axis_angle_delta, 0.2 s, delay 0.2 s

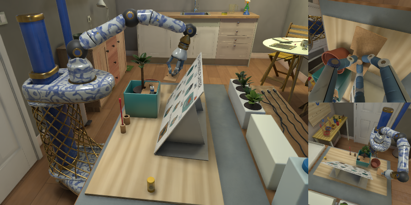R 579 98 122, -33 -13 -94, 90 -34 -27, 13, tips 0 -14 146, 13 7 146, -12 7 146. Base. Camera 623 -1108 583, -11 87 -48, 99 12 -2

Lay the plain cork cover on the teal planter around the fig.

position: -4.8 -1.6 7.8; rotation: 0.04 -0.17 -0.98 26.1; gripper: 0.1; thumb: 0.0 0.8 -0.4; index: -1.0 -0.6 -0.5; middle: 1.0 -0.6 -0.6
base: 0.0 0.0 0.0
